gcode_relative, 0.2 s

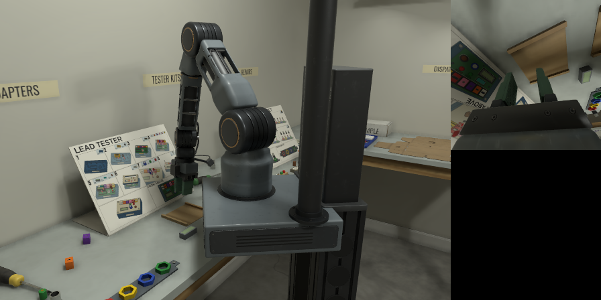R 246 -269 77, 8 10 -99, -58 82 3, 38. Base. Camera 184 841 540, -8 -96 -28, -100 8 -1

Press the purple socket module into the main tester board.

G91 G1 X37.3 Y30.0 Z-0.1 A-0.4 B0.6 C-2.8 S37.7
